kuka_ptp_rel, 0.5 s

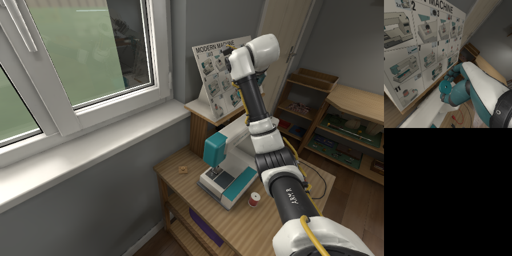R joints 53 45 93 12 -107 41, 509 -567 1125, 17 -4 -99, 54 -83 12, 37, tips 14 20 124, 24 71 125, 6 73 125, -9 41 62, -22 40 56. Torso joints 302. Base. Head -33 34. Camera 100 -54 1415, 66 -45 -61, -54 -84 3

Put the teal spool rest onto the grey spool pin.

PTP_REL {A1 9.96, A2 1.16, A3 -22.57, A4 -7.92, A5 4.65, A6 -7.74}
GRIP(22.2)
